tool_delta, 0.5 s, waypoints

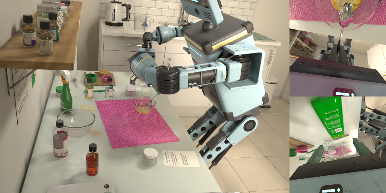R 72 615 1794, 2 76 -64, 100 -1 3, 92. L 138 592 1330, 63 78 6, -9 0 100, 9. Base. Camera 714, 5 43 90, 99 -10 0

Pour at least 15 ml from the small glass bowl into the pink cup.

R500500500 L515483489500500500492 B500500500
